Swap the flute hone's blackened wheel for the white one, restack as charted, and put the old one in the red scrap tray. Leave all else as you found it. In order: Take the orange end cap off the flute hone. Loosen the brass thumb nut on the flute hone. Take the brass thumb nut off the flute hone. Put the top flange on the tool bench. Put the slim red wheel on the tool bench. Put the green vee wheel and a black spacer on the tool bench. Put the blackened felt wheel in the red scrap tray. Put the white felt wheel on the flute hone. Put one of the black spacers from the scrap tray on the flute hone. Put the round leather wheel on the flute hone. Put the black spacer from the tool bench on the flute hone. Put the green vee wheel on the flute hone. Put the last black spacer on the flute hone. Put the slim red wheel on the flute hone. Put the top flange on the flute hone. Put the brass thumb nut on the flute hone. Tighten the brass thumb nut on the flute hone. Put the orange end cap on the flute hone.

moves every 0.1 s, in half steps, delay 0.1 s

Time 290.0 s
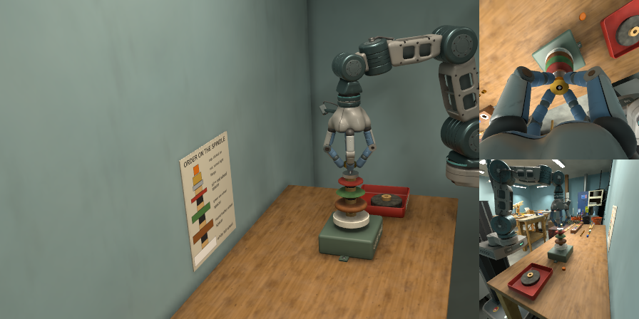C519 R564625581500600500599500483029t500476656i525500656m500524657r476500656e635553593

R500506500
R500512500500508500500
R500510500500550500500
R500504500500594500500
R500502500500614500500
R500502500500618500500
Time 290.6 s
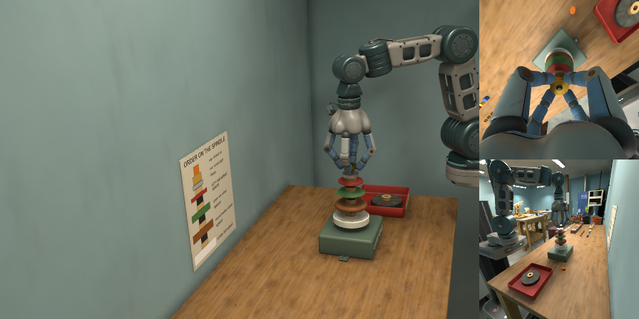C519 R565627581500600500587500450029t500476656i525500656m500524656r476500656e635553593

R500502500500620500500
R500502500500620500500
R500502500500620500500
R500502500500620500500
R500502500500618500500
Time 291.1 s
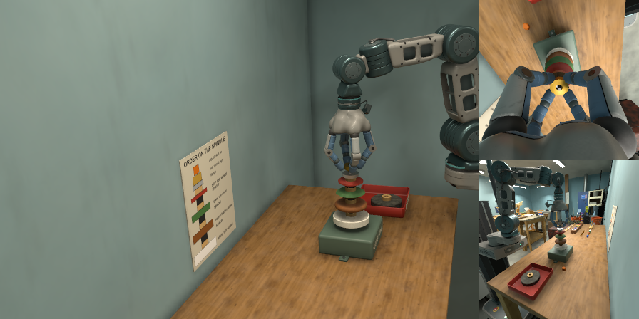C519 R565627581500600500495500400029t500476656i525500656m500524656r476500656e636552589

R500502500500618500500
R500502500500620500500
R500502500500620500500
R500502500500620500500
R500502500500618500500
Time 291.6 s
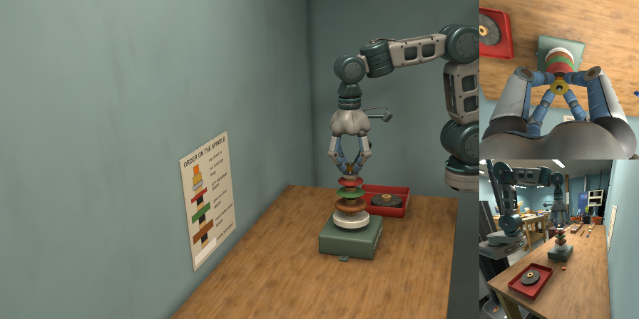C519 R565627581500600500409500459029t500476656i525500656m500524656r476500656e636552585

R500502500500618500500
R498502500498620500500
R498502500498620500500
R498502500500618500500
R498502500500618500500
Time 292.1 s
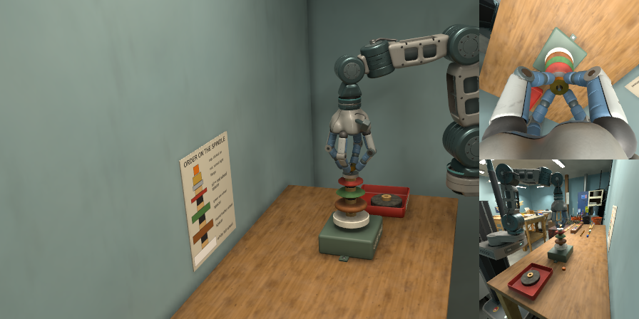C519 R565627581500600500423500563029t500476656i525500656m500524656r476500656e636552579

R498502500500620500500
R498502500500620500500
R498502500500620500500
R499502502500618500500t500517492i470499483m501470483r528499484
R499502502500618500500i470499483m501470483r528499484
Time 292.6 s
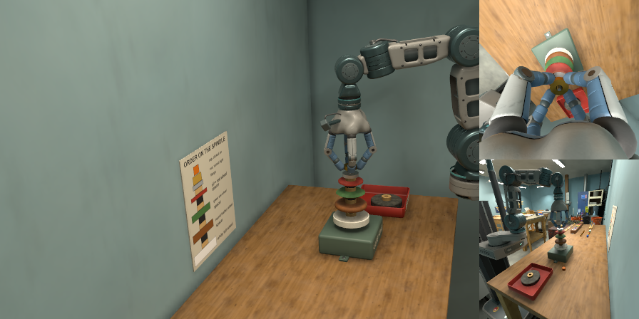C519 R565627581500600500521500598029t500476656i525500656m500524656r476500656e635552573

R499502502500620502500i470499483m501470483r528499484
R500502502500612502500i470499483m501470483r528499484
R500502502500570500500i470499483m501470483r528499484
R499502502500526500500i470499483m501471483r528499484
Ri470499483m501471483r528499484
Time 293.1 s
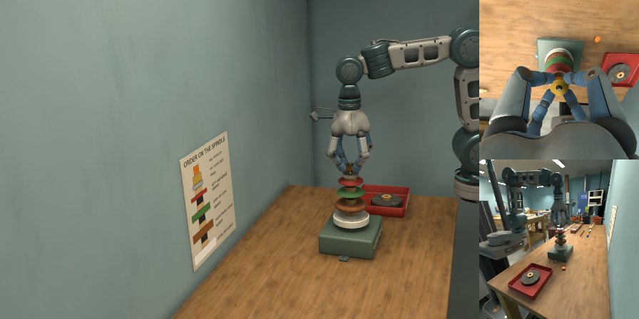C519 R565627581500600500592500539029t500476656i524500656m500524656r476500656e635552568

Ri470499483m501470483r528499484
R500500500500500500500i470499483m501470483r528499484
Ri470499483m501470483r528499484
Ri470499483m501470483r528499484
Ri470499483m501470483r528499484
Rt500515493i474499486m501474486r525499487
Rt500506497i489500495m501489495r511500495
R500502502500498500500t500499500i501500500m500501500r499500500
Rt500497500i503500500m500503500r497500500
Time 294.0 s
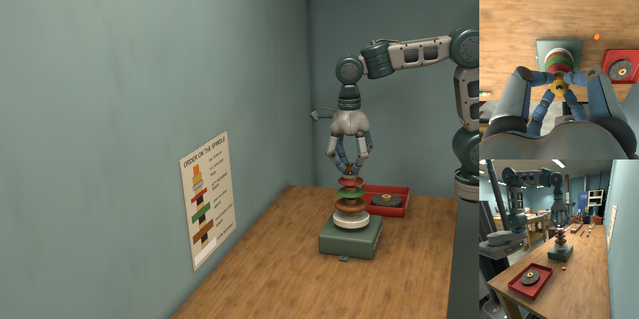C519 R565627581500600500593500537031t500475656i525500656m500525657r476500656e635552568

R500502502500496500500t500497500i504500500m500504500r496500500
R500502502500462500500r498500500
R500500500500418500500
R500498500500390500500r499500500
R500498500500384500500t500498500i501500500m500502500r498500500
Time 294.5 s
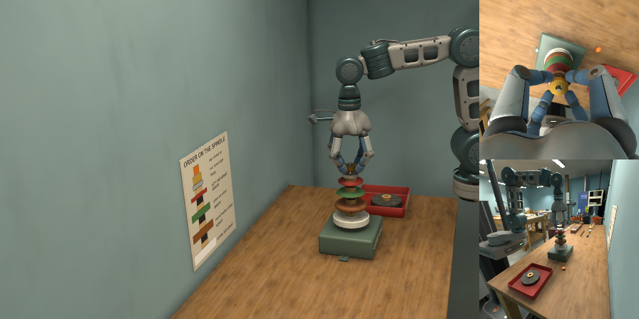C519 R565627581500600500571500571038t500472656i529500656m500529657r472500657e635552569

R500500500500384500500t500497501i502500501m500502501r497500501
R498500500500384500500m500502501r497500501
R498498500500384500500t500498501i502500501m500502501
R500498500500384500500
R500500502500384500500
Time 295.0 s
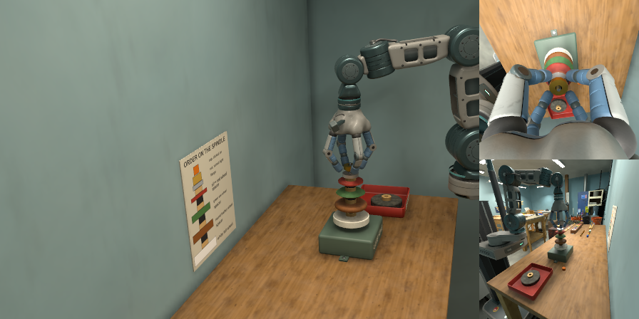C519 R564627581500600500482500598043t500469657i531500657m500531657r469500657e636552575

R500500502500384500500
R500500500500384498500
R500500500500384498500
R500500500500384500500
R500498500500386500500
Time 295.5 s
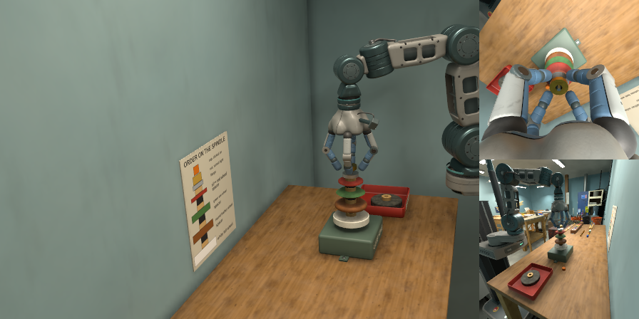C519 R564627581500600500402500520044t500469657i531500657m500532658r469500657e636552581

R500498500500386500500
R500500500500384500500
R500500502500384500500
R500498500500384500500
R500500500500384500500
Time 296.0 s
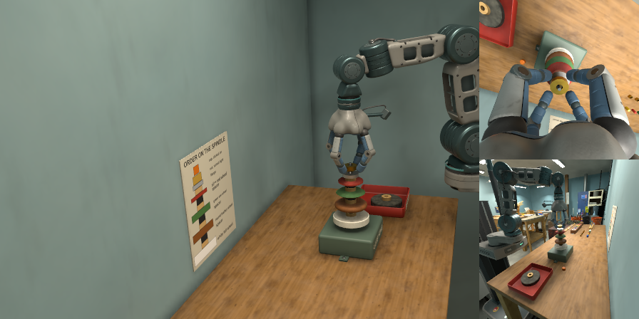C519 R565627581500600500436500423044t500469657i531500657m500532658r469500657e636552586

R500500500500384500500
R500500500500384500500
R500498500500384500500
R500498500500384500500
R502500500500388502500
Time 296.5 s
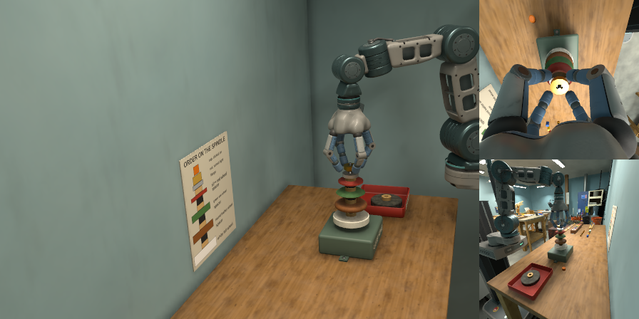C519 R564627581501600500537500407044t500469657i531500657m500532658r469500657e635553590

R500500500500424502500
R500500500500468500500
R500500500
hold
Rt500503500i497500500m500496500r504500500
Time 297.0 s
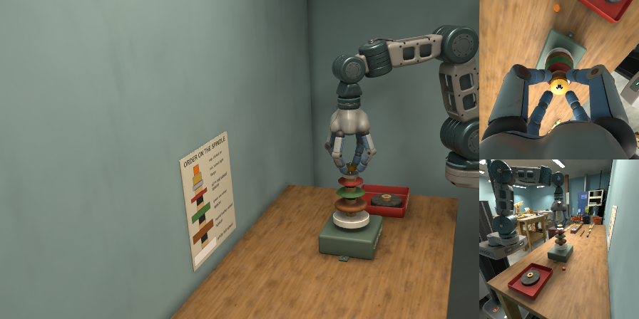C519 R565627581500600500574500433044t500469657i531500657m500532658r469500657e635553592

Rt500504500i495500500m500495500r505500500
Rm500495500r505500500
Rt500504500i495500500m500495500r505500500
Rt500504500i496500500m500496500r504500500
Rt500501500i497500499m500497499r503500499
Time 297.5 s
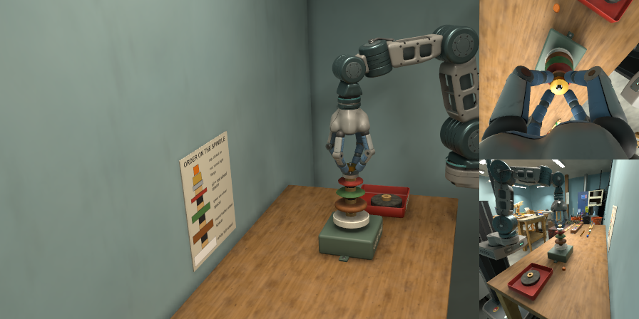C519 R565627581500600500574500433035t500473657i527500657m500527658r473500658e635553592

R500500500500502500500t500507497i487500494m500486494r514500494
R500500500500538500500t500514492i475500486m500474486r525500486
R500500500500584500500t500519489i469500481m500468481r532500481
R500498500500610500500t500518490i470500482
R500498500500616500500t500517491r530500482
R500498500500616500500
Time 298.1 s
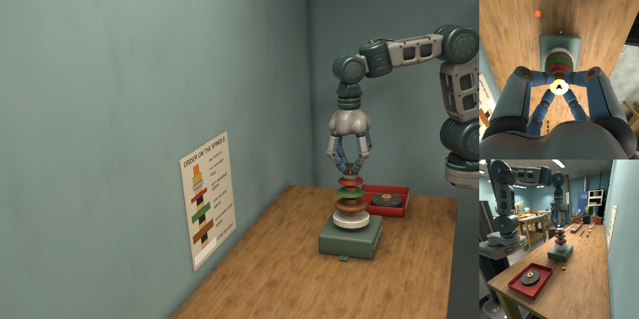C519 R565627581500600500532500405029t500476655i524500656m500524657r476500657e636553590

R500498500500616500500
R500498500500618500500
R500498500500618500500
R500498500500616500500
R500498500500616500500
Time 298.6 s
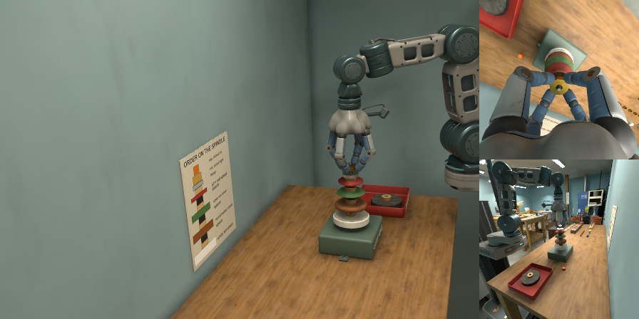C519 R565627581500600500439500421029t500476655i524500656m500524657r476500657e636552586

R500498500500616500500
R500498500500616500500
R500498500500616500500
R500498500500616500500
R500498500500616500500
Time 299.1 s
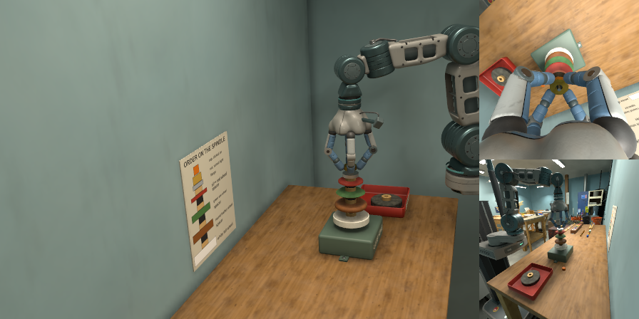C519 R565627581500600500403500526029t500476655i524500656m500524657r476500657e636552581

R500498502498616500500
R500498502498616500500
R500498500500616500500
R500498500500616500500
R500498500500616500500
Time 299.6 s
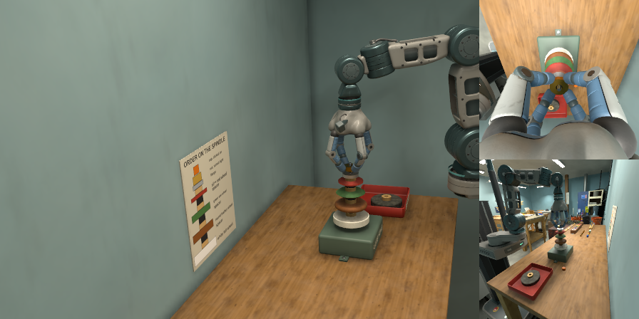C519 R565627581500600500477500597029t500476655i524500656m500524657r476500657e636552575

R500498500500616500500
R500498502500616500500
R500498502500616500500
R500498502500612502500
R500498502500578502500
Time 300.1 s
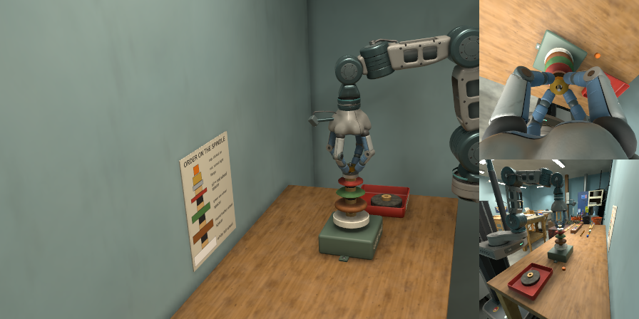C519 R565627581501600500575500567029t500476655i524500656m500524657r476500657e635552570

R500498500500532500500
R500498500500506500500
hold
Rt500514493i474500486m500474485r526500485
Rt500506498i489500495m500488495r511500495
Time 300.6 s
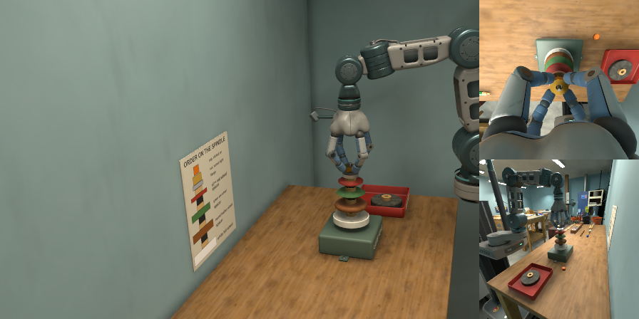C519 R565627581500600500593500537029t500476655i524500656m500524657r476500657e635552568

Rt500499500i501500500m500501500r499500500
Rt500497500i503500500m500503500r497500500
R500498502500496500500t500496500i504500500m500504500r497500500
R500498502500462500500
R500500500500416500500t500499500r499500500
R500500500500390500500t500501500
R500500500500384500500t500500501i502500500m500502500r497500500
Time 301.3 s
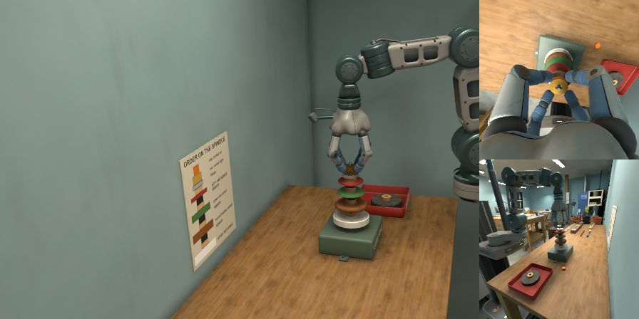C519 R565627581500600500578500563039t500471656i529500657m500529657r472500657e635552569

R500500500500384500500t500498501m500503500
R500500500500384500500t500497501i502500500r497500500
R500500500500384500500
R500500502500384500500
R500500502500384500500t500499500i501500500
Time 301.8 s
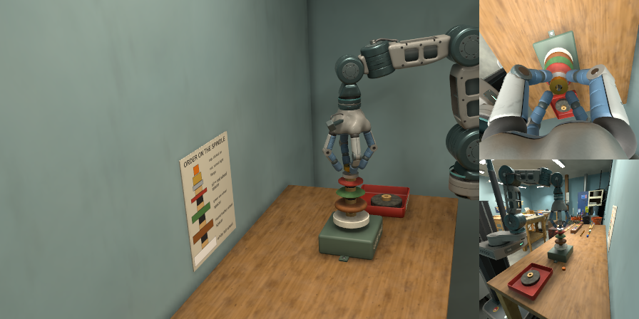C519 R565627581500600500481500598043t500469657i531500657m500532657r469500657e636552575

R500500500500386498500
R500500500500386498500
R500500500500384500500
R500500500500384500500
R500498500500384500500
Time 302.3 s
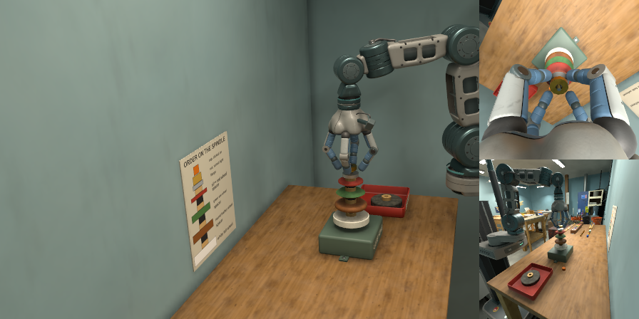C519 R565627581500600500405500531044t500468657i532500657m500532657r469500657e636552580

R500500500500384500500
R500500502500384500500
R500500500500384500500
R500500500500384500500
R500500500500384500500
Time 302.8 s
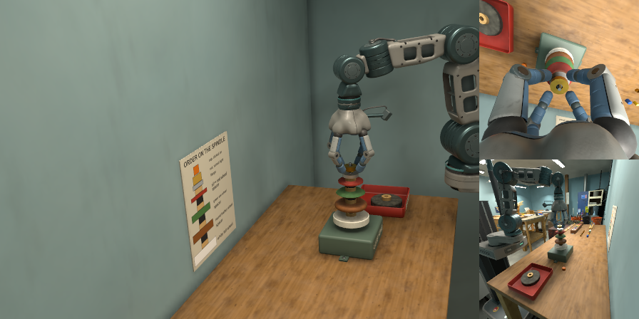C519 R565627581500600500428500431044t500468657i532500657m500532657r469500657e636552586

R500500500500384500500
R500500500500384500500
R500500500500386500500
R500500500500386500500
R500500500500388502500
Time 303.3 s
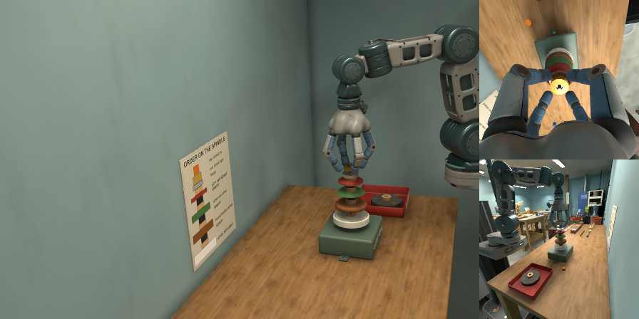C519 R564627581500600500526500404044t500468657i532500657m500532657r469500657e635553590

R500500500500422502500
R500498500500468500500
hold
R500500500500500500500
hold
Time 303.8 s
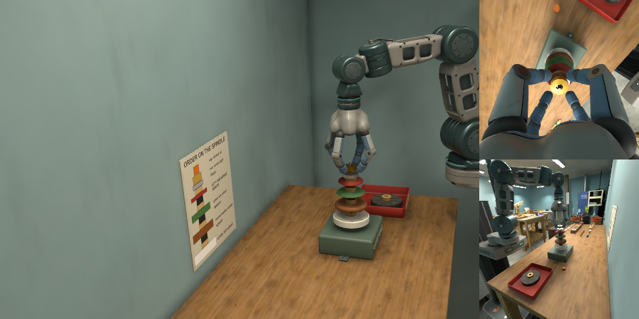C519 R564627581500600500574500433044t500468657i532500657m500532657r469500657e635553592

Rt500502500i498500500m500497500r503500500
Rt500504500i497500500m500496500r504500500
Rm500496500
Rt500504500i497500500m500496500r504500500
Rt500504500i497500500m500496500r504500500
